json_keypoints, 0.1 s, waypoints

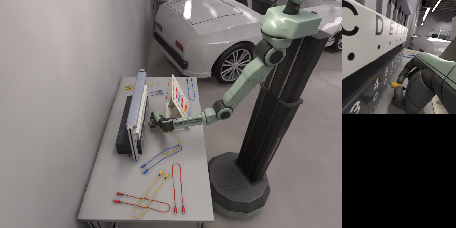R 639 -333 862, 34 -42 -84, -40 -87 27, 0, tips 23 42 129, 26 67 131, 8 54 76, -14 52 67. Base. Camera 933 742 1977, -28 -67 -68, -92 40 -1
{"arm": {"points": [597.4, -282.9, 963.0, 642.8, -324.8, 859.6, 634.7, -342.2, 865.1], "thumb": [22.6, 41.6, 128.9], "index": [25.8, 67.5, 131.2], "middle": [8.1, 53.8, 75.5], "ring": [-14.0, 51.5, 67.3]}, "base": [0.0, 0.0, 0.000]}

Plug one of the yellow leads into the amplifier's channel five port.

{"arm": {"points": [597.4, -283.0, 962.7, 642.9, -324.2, 859.1, 634.4, -342.8, 864.9], "thumb": [24.5, 51.5, 124.4], "index": [27.0, 58.4, 126.1], "middle": [8.1, 54.8, 74.6], "ring": [-13.9, 52.1, 66.6]}}
